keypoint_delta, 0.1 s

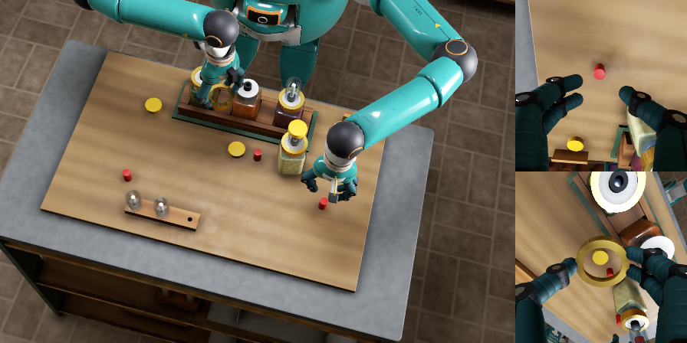R -11 1293 821, 0 100 1, 73 -1 69, 51, tips 0 -34 145, 12 33 146, -12 34 147. L 232 1370 628, 0 100 0, -99 0 17, 40, tips 0 29 145, 12 -28 147, -12 -28 146. Base. Camera 1479, 5 90 44, 100 -6 0

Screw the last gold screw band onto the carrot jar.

R515500511529500496471500502t500521495i500484497m500483497 L499524501496500499504500497t500500500i500500500m500499500 B500500500
